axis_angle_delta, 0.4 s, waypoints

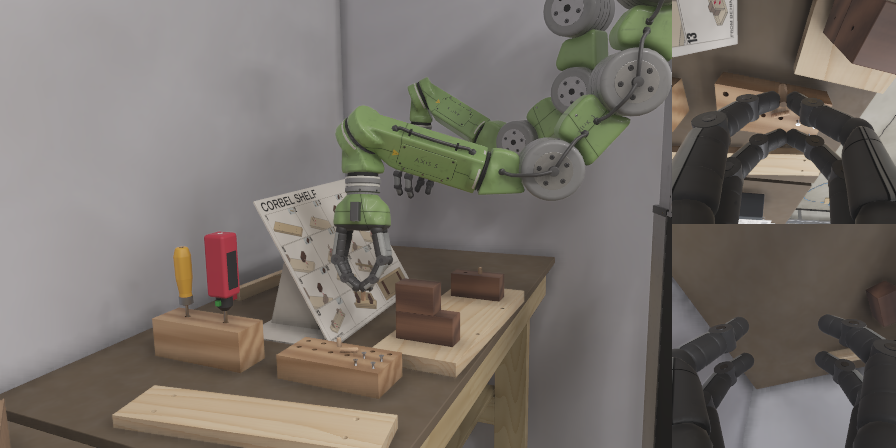R 422 -484 205, 11 -9 -99, 64 77 0, 58, tips 18 -37 147, 18 37 147, -18 37 147, -18 -37 146. L 536 199 136, 4 20 -98, -97 22 1, 3, tips 18 8 147, 18 -11 147, -18 -3 145, -18 9 145. Base. Camera 481 1224 420, 9 -98 -17, -100 -9 -4

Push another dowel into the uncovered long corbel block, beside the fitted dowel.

right position: 0.0 0.0 0.0; gripper: 5.7; thumb: 0.0 0.1 0.0; index: 0.0 0.0 0.0; middle: 0.0 0.0 0.0; ring: 0.0 0.1 0.0
left position: -4.0 -8.2 1.5; rotation: -0.14 0.08 -0.99 14.1; gripper: 0.0; thumb: 0.0 -0.8 -0.4; index: 0.0 1.3 -0.6; middle: 0.0 0.8 -0.4; ring: 0.0 -0.8 -0.4
base: 0.0 0.0 0.0
